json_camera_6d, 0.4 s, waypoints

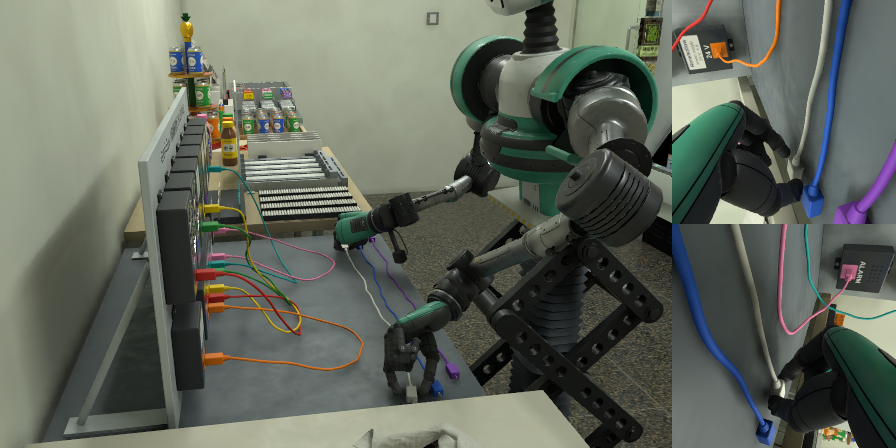R 24 56 1582, -14 35 93, -98 6 -17, 2, tips 15 35 124, 15 60 126, 7 45 63, -10 42 56, -22 42 51. L 115 252 992, -4 84 -55, 100 0 -6, 14, tips 15 -27 125, 15 -67 126, 7 -44 74, -9 -40 66, -21 -39 59. Base. Camera 1336, -1 -95 -32
{"right": {"position": [0.024, 0.056, 1.582], "rotation": [0.111, 0.935, -0.336, -0.984, 0.057, -0.168], "gripper": 0.002, "thumb": [0.015, 0.035, 0.124], "index": [0.015, 0.060, 0.126], "middle": [0.007, 0.045, 0.063], "ring": [-0.010, 0.042, 0.056], "little": [-0.022, 0.042, 0.051]}, "left": {"position": [0.115, 0.252, 0.992], "rotation": [0.051, 0.548, 0.835, 0.998, 0.004, -0.063], "gripper": 0.014, "thumb": [0.015, -0.027, 0.125], "index": [0.015, -0.067, 0.126], "middle": [0.007, -0.044, 0.074], "ring": [-0.009, -0.040, 0.066], "little": [-0.021, -0.039, 0.059]}, "base": [0.000, 0.000, 0.000]}

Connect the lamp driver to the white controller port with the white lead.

{"right": {"position": [0.024, 0.058, 1.583], "rotation": [0.115, 0.934, -0.337, -0.984, 0.060, -0.167], "gripper": 0.000, "thumb": [0.016, 0.055, 0.117], "index": [0.019, 0.038, 0.118], "middle": [0.007, 0.045, 0.063], "ring": [-0.011, 0.042, 0.057], "little": [-0.021, 0.041, 0.051]}, "left": {"position": [0.116, 0.256, 0.994], "rotation": [0.052, 0.546, 0.836, 0.998, 0.004, -0.064], "gripper": 0.006, "thumb": [0.014, -0.032, 0.125], "index": [0.015, -0.060, 0.126], "middle": [0.007, -0.044, 0.074], "ring": [-0.009, -0.040, 0.066], "little": [-0.021, -0.039, 0.059]}, "base": [0.000, 0.000, 0.000]}
